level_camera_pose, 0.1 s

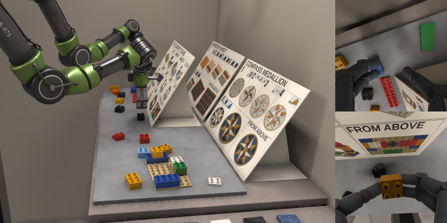R -91 420 1194, 0 100 1, 18 0 -98, 25, tips 0 -20 127, 12 22 130, -12 22 130. L -108 405 1612, -1 100 -1, 97 0 -26, 41, tips 0 30 145, 12 -28 146, -12 -28 147. Base. Camera 495, 1 34 94, 100 -3 0
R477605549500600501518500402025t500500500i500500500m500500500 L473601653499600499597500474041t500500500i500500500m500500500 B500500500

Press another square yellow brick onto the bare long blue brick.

R482605530500600500493500400010t500519488i500483492m500484492 L489602658500600499600500493040i500501500
